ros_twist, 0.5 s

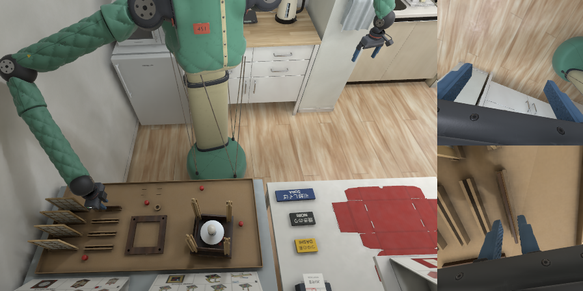R 540 -646 79, 0 0 -100, -98 22 0, 24. L 149 847 317, 0 0 -100, 0 -100 0, 110. Base. Camera 1086 -187 1146, -56 11 -82, 24 97 -3

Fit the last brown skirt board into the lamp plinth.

right_twist: {linear: {x: -0.001, y: -0.002, z: -0.047}, angular: {x: -0.01, y: 0.02, z: -0.02}}
right_gripper: {position: 0.024}
left_twist: {linear: {x: 0.000, y: 0.000, z: 0.000}, angular: {x: 0.00, y: 0.00, z: 0.00}}
left_gripper: {position: 0.110}
cmd_vel: {linear: {x: 0.000, y: 0.000}, angular: {z: 0.000}}
